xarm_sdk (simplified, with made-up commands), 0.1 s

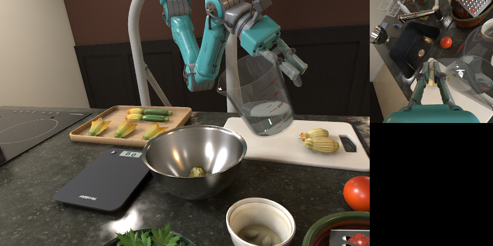R 991 508 1118, 39 70 -61, 58 -69 -43, 8. Camera 1556 469 1243, -86 -33 -40, -32 94 -10
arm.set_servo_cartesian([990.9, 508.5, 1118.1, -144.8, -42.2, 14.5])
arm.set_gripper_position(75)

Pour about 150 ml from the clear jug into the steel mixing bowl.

arm.set_servo_cartesian([991.7, 506.9, 1120.1, -144.6, -42.0, 14.4])
arm.set_gripper_position(4)
